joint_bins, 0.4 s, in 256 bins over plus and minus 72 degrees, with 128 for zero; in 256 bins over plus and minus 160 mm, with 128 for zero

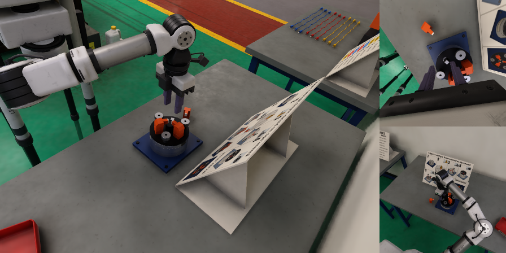R joints 33 115 -72 98 -62 102 -16, 665 174 980, 1 0 -100, 100 -4 1, 38. Torso joints 465. Base. Camera 1065 -232 1467, -44 55 -71, 70 70 12

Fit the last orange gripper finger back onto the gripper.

109 121 123 128 120 126 97 88 128 128 128 128
